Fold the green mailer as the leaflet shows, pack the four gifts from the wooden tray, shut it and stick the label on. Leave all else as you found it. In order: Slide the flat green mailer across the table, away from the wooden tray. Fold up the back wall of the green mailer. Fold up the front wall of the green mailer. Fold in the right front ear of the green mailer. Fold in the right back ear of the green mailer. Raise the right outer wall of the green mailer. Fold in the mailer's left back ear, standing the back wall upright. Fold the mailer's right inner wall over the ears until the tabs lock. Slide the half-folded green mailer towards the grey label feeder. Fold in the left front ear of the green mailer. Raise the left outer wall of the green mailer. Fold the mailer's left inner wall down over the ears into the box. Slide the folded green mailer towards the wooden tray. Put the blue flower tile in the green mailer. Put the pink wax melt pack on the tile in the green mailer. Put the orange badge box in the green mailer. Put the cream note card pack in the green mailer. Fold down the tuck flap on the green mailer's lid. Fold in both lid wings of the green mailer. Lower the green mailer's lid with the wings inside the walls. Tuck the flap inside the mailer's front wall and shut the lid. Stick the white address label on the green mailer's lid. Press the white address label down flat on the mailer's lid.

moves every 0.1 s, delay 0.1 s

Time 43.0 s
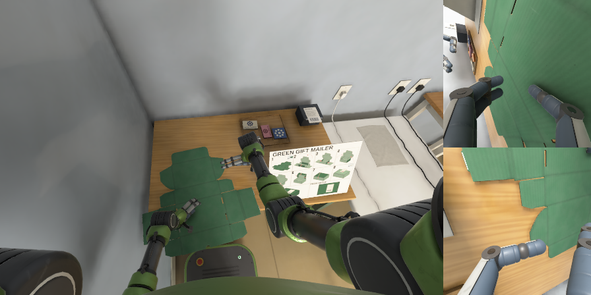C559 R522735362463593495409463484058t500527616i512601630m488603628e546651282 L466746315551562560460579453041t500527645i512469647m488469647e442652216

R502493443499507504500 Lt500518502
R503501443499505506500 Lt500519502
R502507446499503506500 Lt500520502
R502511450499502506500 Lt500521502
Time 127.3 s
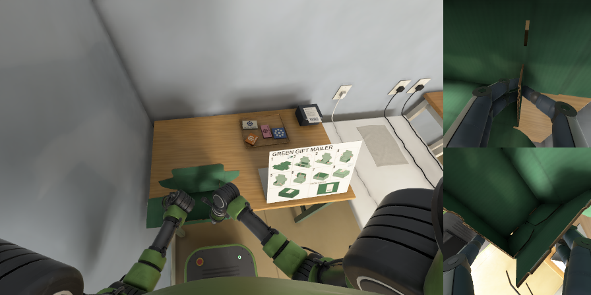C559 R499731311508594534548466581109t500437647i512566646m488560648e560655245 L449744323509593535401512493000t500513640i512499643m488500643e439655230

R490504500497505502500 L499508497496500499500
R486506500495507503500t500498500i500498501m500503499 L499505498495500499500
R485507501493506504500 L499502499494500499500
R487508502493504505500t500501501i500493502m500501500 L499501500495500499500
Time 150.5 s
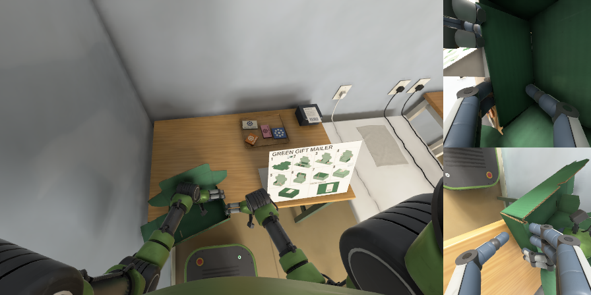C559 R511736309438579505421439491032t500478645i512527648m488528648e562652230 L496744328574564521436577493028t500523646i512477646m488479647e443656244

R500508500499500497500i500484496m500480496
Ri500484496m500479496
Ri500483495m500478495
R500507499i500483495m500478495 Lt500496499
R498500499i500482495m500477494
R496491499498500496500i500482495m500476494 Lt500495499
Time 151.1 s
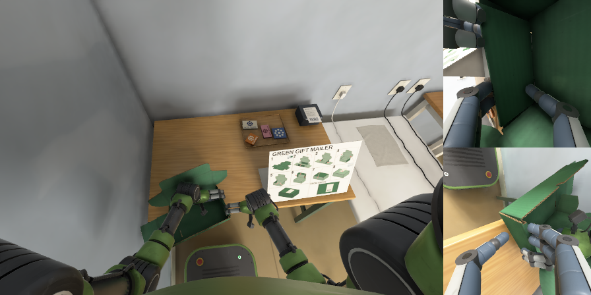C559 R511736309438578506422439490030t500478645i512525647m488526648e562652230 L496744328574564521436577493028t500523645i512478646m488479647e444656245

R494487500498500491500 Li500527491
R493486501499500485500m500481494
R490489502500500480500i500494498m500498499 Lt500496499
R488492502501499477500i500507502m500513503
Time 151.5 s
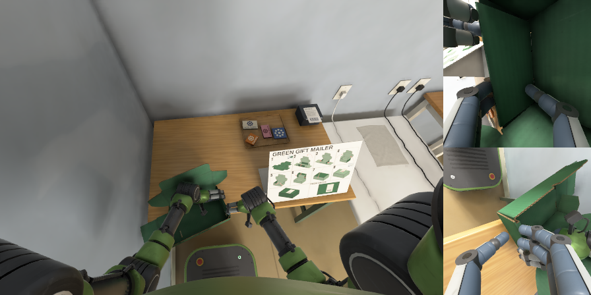C559 R509733308444583504417445491012t500478645i512509643m488505643e564653231 L495744327574564520436576492027t500522645i512477646m488479647e443656244

R487499503500499477500i500512503m500516504
R488506503500499478500i500512503m500514503 Li500527491
R491517504500500484500
R494528503i500504501
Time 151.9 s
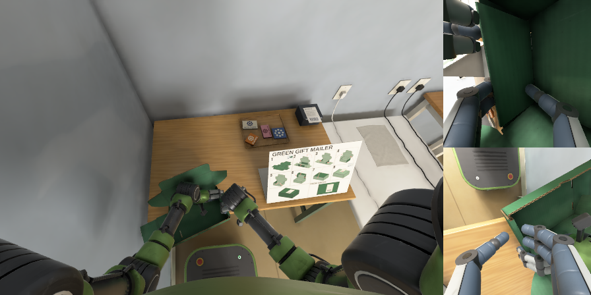C559 R506732309465593505407465490021t500478645i512516645m488516645e562655242 L495744327574564520436576492027t500522645i512478646m488479647e443656244

R497536503 Li500528491
R499537502
R499527502
hold
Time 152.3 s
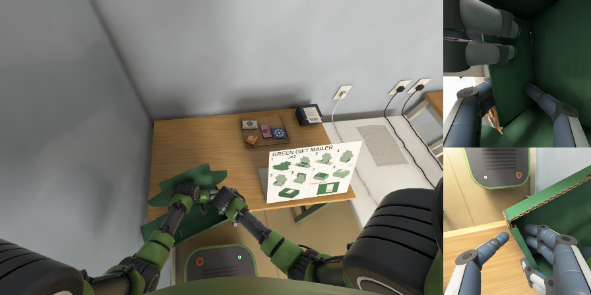C559 R505743311475597505404475490026t500478645i512521646m488521646e558655247 L495744327574564520436576492027t500522645i512478646m488479647e443656243

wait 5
R499500500 Li500529490
hold
R499501501
hold
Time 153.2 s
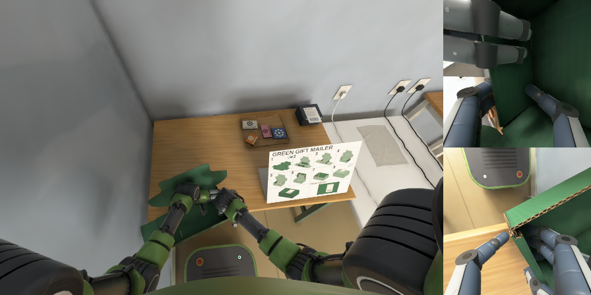C559 R505746311475597505404475490026t500478645i512521646m488521646e557656248 L495744327574564520436576492027t500522645i512478646m488479647e443656244

R499500500
hold
hold
R498500500501494499500t500504500i500496500m500496500
R498501500501487499500
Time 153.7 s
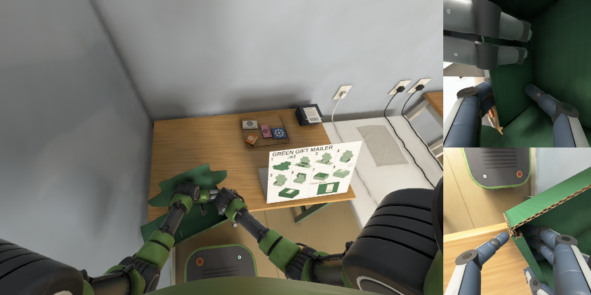C559 R505746311475597505404475490026t500478645i512521646m488521646e557656249 L495744327574564520436576492027t500522645i512478646m488479647e443656244

R497501500501482498500t500504500i500496500
R498501500501481498500t500504500i500496500m500496500 Li500530490
R497501501502481498500t500504500i500496500m500496500
R497501501502482499500t500504500i500496500m500496500
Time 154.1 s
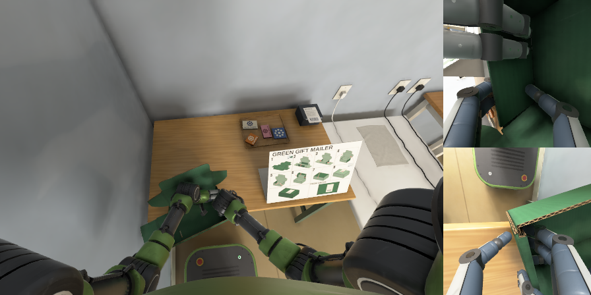C559 R504747311476597502406477473017t500483645i512517646m488517646e557656249 L495744327574564520436576492027t500522645i512478646m488479647e443656244

R498500501501487499500t500504500i500496500m500496500
R499500500t500504500i500496500m500496500
Rt500499500i500496500m500496500
Ri500496500m500496500
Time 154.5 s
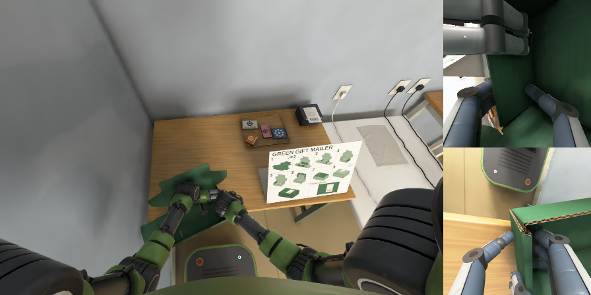C559 R504747311477597499412479458009t500486645i512512646m488512646e557656248 L495744327574564520436576492027t500523645i512478646m488479647e443656244

Ri500498500m500501500
Rt500509497i500495498m500495498
Rt500517493i500490495m500490495
Rt500522490i500485493m500485493 Lt500495499
Rt500519490m500485493
Ri500485493
Rt500518491
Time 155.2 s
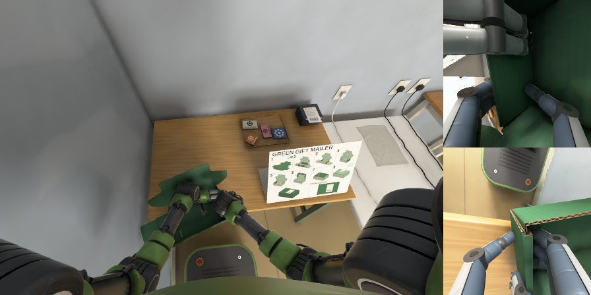C559 R504747311477597499412479458004t500489644i512510646m488510646e557656248 L495744327574564520436576492027t500522645i512478646m488479647e443656243

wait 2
L496502496t500499500i500526491m500496500
L496497496t500507500i500519493m500490500
L496488496t500508500i500517494
L496479495t500509499i500514494
R503500499501503500500 L497466492t500505500i500509496
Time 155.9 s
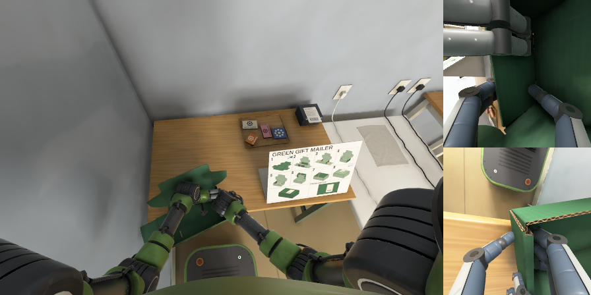C559 R504747311477597499412479458004t500489644i512510646m488510646e557655248 L495743327574564520436576492034t500527646i512482645m488472647e443656242

R507501499500505500500 L498456490i500505497
R511502499500507500500 L498448489500499502500i500502497
R515502500500507499500t500516493i500483492m500482493 L495448489499498505500i500499498
R514500501500507500500 L484456492499497507500i500486503
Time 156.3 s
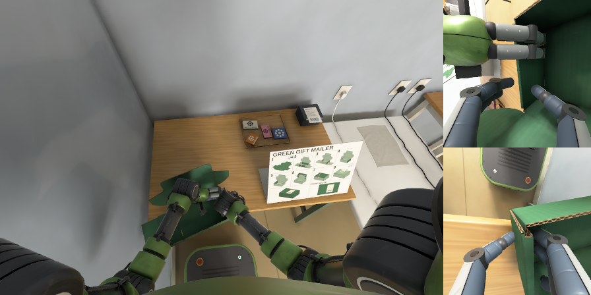C559 R507747311477597500410479462004t500490644i512510646m488511646e559655247 L496728324573565521435575492038t500532646i512487642m488469647e442656235

R514500501500507500500 L470468494499498508500i500484504
R514500501500507500500 L456483495499499508500i500486503
R513500501500507500500 L449493496499499507500
R513500501500508500500 L446499496499500506500
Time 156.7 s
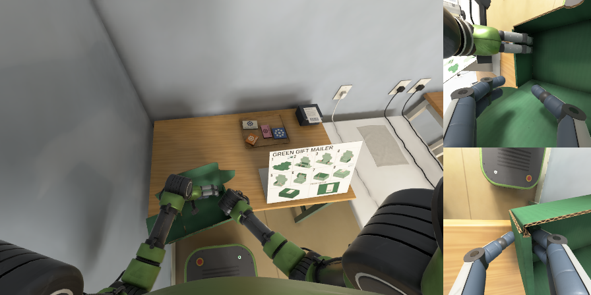C559 R511747312477597502407479470004t500489644i512509646m488511646e559655245 L485718322566572521428569490045t500532646i512471646m488469647e440655229

R512500501500508500500 L449501496500500506500
R513500501500508500500 L463502497
R513500501500507500500
R513500501500507500500
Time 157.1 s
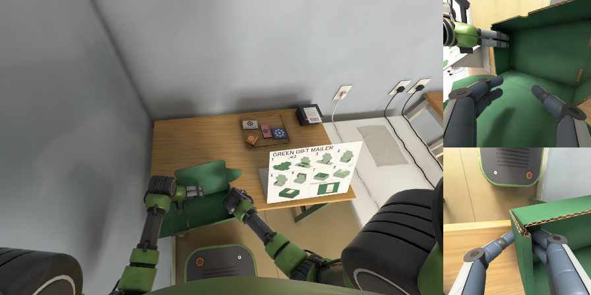C559 R516747313477597504405478478004t500489644i512509646m488510646e560655244 L470718321562575521425565489046t500532646i512469646m488469647e442655226

R513500501500507500500
hold
R505499500
hold
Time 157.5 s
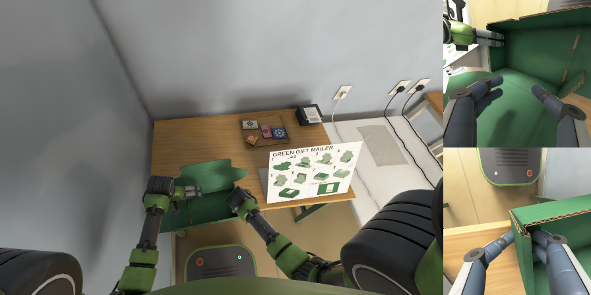C559 R519747313477597505404478485004t500489644i512509646m488511647e560655243 L469719321562576521424564489046t500532646i512469646m488469647e442654226

Ri500485493m500483491
hold
hold
hold
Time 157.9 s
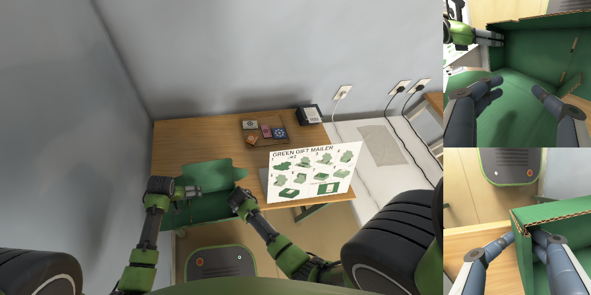C559 R519747313478597505403479485004t500489644i512509646m488510646e560655242 L469719321562576521424564489046t500532646i512469646m488469647e442654226

hold
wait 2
B500496500
B501484500
B502469500
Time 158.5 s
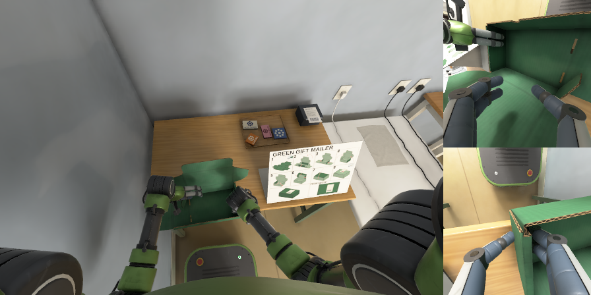C559 R519747313478597505403479485004t500489644i512509646m488510646e560655243 L469719321562576521424564489046t500532646i512469646m488469647e443654226

R505500500 B502461500
B502464500
B501476500
hold
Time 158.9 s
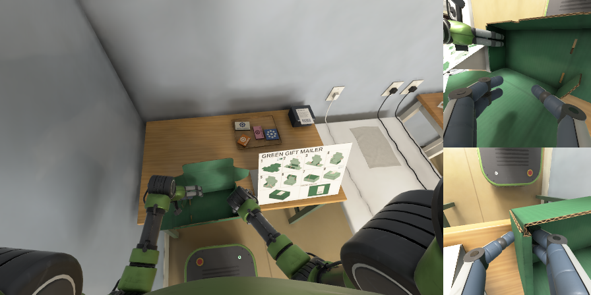C559 R520747313477597505404478485004t500489644i512509646m488510646e559655242 L469719321561576521424564489046t500532646i512469646m488469647e441654226

hold
hold
hold
hold
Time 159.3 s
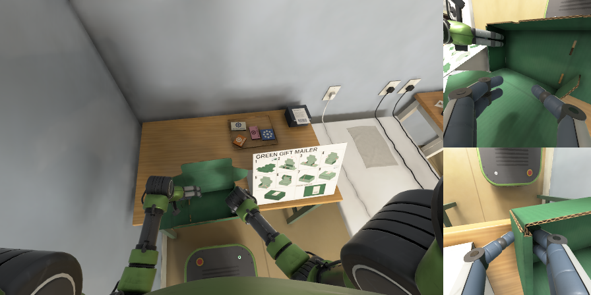C559 R519747314478597506403479485004t500489644i512510646m488510646e560655243 L468719321562576521425565489046t500532646i512469646m488469647e442654226

hold
hold
hold
hold
